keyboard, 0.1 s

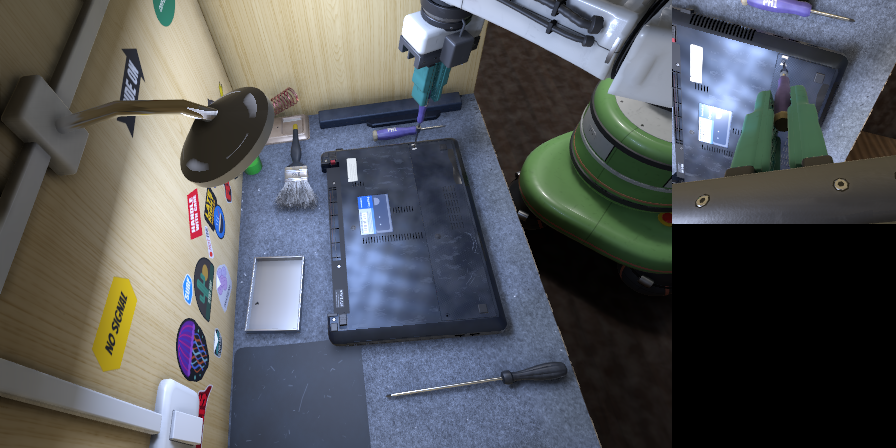R 87 453 509, -12 99 1, 89 10 45, 13. Camera 1353, -9 84 53, 99 11 0

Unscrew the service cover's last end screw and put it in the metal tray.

> r4 x9
